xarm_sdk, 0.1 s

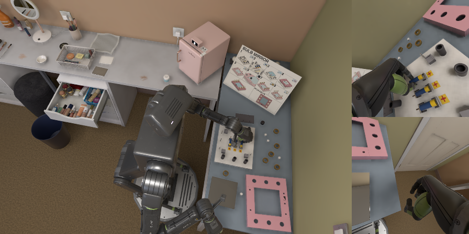R 321 -276 88, -12 16 -98, 72 -66 -20, 6, tips 18 32 106, 18 62 108, 7 43 74, -10 40 66, -21 39 60. L 453 226 44, -5 11 -99, -100 -3 4, 1, tips 15 -35 124, 16 -57 125, 7 -45 63, -10 -43 56, -22 -42 51. Base. Camera 170 -456 1441, -9 48 -87, 98 19 0
right.set_servo_cartesian([321.4, -276.5, 87.9, -168.6, -2.1, 46.9])
right.set_gripper_position(52)
right.move_thumb(18.1, 31.9, 106.4)
right.move_index(18.1, 62.2, 107.8)
right.move_middle(6.5, 43.3, 73.9)
right.move_ring(-9.8, 40.3, 66.2)
right.move_little(-21.4, 39.3, 59.7)
left.set_servo_cartesian([452.7, 225.8, 44.2, 177.5, 6.3, -88.8])
left.set_gripper_position(9)
left.move_thumb(14.7, -34.8, 124.0)
left.move_index(16.3, -56.7, 124.9)
left.move_middle(6.6, -44.8, 63.0)
left.move_ring(-9.9, -43.0, 56.0)
left.move_little(-22.1, -42.0, 51.0)
base.move(0.0, 0.0, 0.0)

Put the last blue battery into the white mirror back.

right.set_servo_cartesian([321.3, -276.3, 88.0, -168.6, -2.2, 46.9])
right.set_gripper_position(56)
right.move_thumb(18.1, 32.3, 106.3)
right.move_index(18.1, 61.3, 107.7)
right.move_middle(6.5, 43.3, 74.1)
right.move_ring(-9.8, 40.1, 65.5)
right.move_little(-20.7, 39.2, 58.9)
left.set_servo_cartesian([452.7, 223.4, 42.3, 177.5, 6.2, -88.8])
left.set_gripper_position(5)
left.move_thumb(16.2, -47.3, 120.0)
left.move_index(17.9, -45.4, 120.4)
left.move_middle(6.5, -44.3, 63.2)
left.move_ring(-10.0, -43.2, 55.7)
left.move_little(-21.7, -42.1, 51.2)
